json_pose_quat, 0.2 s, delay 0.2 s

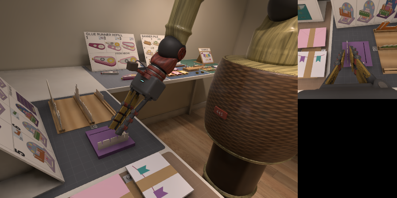R 577 -16 70, 59 14 -79, 23 -97 0, 16. Camera 669 390 356, -37 -83 -42, -93 37 8
{"arm": {"position": [0.577, -0.016, 0.070], "rotation": [0.036, -0.941, -0.108, -0.320], "gripper": 0.016}}

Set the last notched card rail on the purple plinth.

{"arm": {"position": [0.580, -0.051, 0.100], "rotation": [0.058, -0.930, -0.180, -0.316], "gripper": 0.030}}
